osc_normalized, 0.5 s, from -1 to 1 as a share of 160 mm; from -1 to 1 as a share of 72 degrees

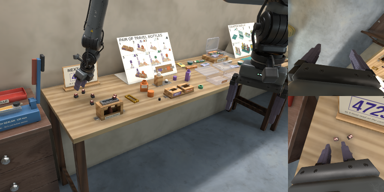R -26 -756 80, -14 -43 -89, -96 29 1, 35. L 459 -60 328, 0 -1 -100, -38 -93 0, 94. Base. Camera 990 -262 620, -87 -12 -47, -17 98 5

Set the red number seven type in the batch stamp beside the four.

[-0.023, -0.056, -0.072, -0.015, -0.005, -0.036, 0.26, 0.000, 0.000, 0.000, 0.000, 0.000, 0.000, -1.00, 0.000, 0.000, 0.000]
